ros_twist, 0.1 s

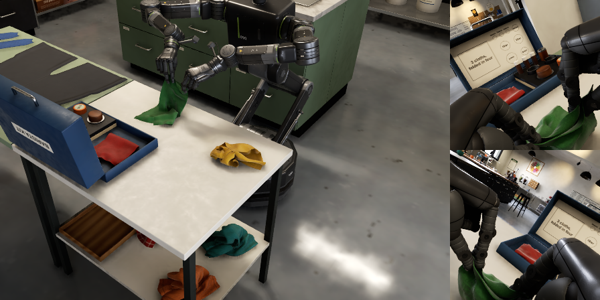R 579 -83 122, 38 32 -87, 83 30 48, 0, tips 15 36 125, 25 47 125, 6 49 126, -10 43 56, -22 42 51. L 582 2 113, 27 -38 -89, -89 26 -38, 0, tips 18 -41 125, 25 -51 126, 6 -50 125, -10 -43 55, -22 -42 51. Base. Camera 1798 1052 1044, -65 -45 -61, -59 81 3

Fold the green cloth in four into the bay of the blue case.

right_twist: {linear: {x: 0.076, y: 0.002, z: 0.116}, angular: {x: 0.03, y: 0.10, z: 0.08}}
right_gripper: {position: 0.000}
right_thumb: {thumb_x: 0.000, thumb_y: 0.000, thumb_z: 0.000}
right_index: {index_x: 0.000, index_y: 0.000, index_z: 0.000}
right_middle: {middle_x: 0.000, middle_y: 0.000, middle_z: 0.000}
right_ring: {ring_x: 0.000, ring_y: 0.000, ring_z: 0.000}
right_little: {little_x: 0.000, little_y: 0.000, little_z: 0.000}
left_twist: {linear: {x: 0.085, y: 0.003, z: 0.112}, angular: {x: 0.00, y: 0.00, z: 0.00}}
left_gripper: {position: 0.000}
left_thumb: {thumb_x: 0.000, thumb_y: 0.000, thumb_z: 0.000}
left_index: {index_x: 0.000, index_y: 0.000, index_z: 0.000}
left_middle: {middle_x: 0.000, middle_y: 0.000, middle_z: 0.000}
left_ring: {ring_x: 0.000, ring_y: 0.000, ring_z: 0.000}
left_little: {little_x: 0.000, little_y: 0.000, little_z: 0.000}
cmd_vel: {linear: {x: 0.000, y: 0.000}, angular: {z: 0.00}}
